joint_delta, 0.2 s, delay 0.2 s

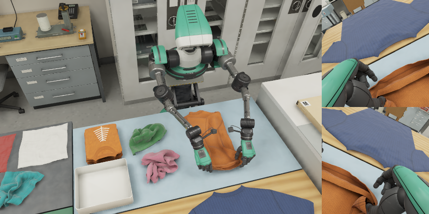R joints 94 6 -61 30 61 -53 24, 798 -68 837, 1 26 -97, 100 3 2, 23, tips 15 21 124, 15 73 125, 6 43 74, -10 40 66, -21 39 59. L joints 98 13 -78 36 71 -50 32, 799 104 835, 3 -24 -97, -100 -5 -2, 23, tips 15 -21 125, 15 -73 126, 6 -44 74, -10 -40 66, -22 -39 59. Torso joints 147. Base. Camera 1503 -459 2077, -69 13 -71, 19 98 -1

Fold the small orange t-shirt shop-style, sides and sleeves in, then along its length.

R511538501580476492539503t500498500i499502500m500500500r500501499l500501500 L532535477559500509533504t500502500i500498500m500500500r500500499l500500500
